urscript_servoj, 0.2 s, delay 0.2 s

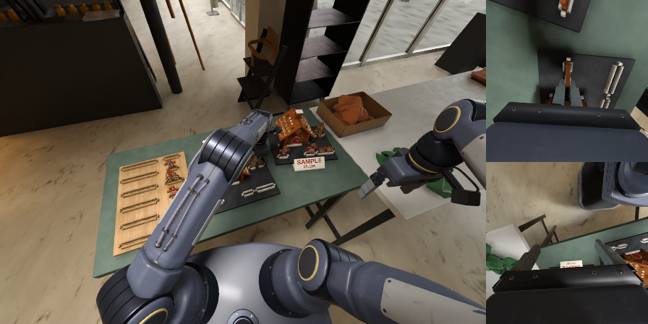R joints 23 -23 -5 114 -20 81 -26, 215 -394 1119, 0 0 -100, 0 100 0, 110. L joints -47 78 -32 54 17 65 129, 536 -133 879, 0 0 -100, -98 -21 0, 8. Torso joints 533. Base. Camera 45 -11 1537, 59 -7 -81, -12 -99 0
servoj([0.4042, -0.4079, -0.0829, 1.9822, -0.3461, 1.4080, -0.4534]) # right
rq_move(0) # right
servoj([-0.8245, 1.3540, -0.5547, 0.9364, 0.2909, 1.1300, 2.2544]) # left
rq_move(238) # left
set_torso([0.533])
set_base([0.000, 0.000, 0.0000])

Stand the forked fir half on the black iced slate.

servoj([-0.8243, 1.3567, -0.5543, 0.9332, 0.2912, 1.1315, 2.2557]) # left
rq_move(205) # left
set_base([0.000, 0.000, 0.0001])
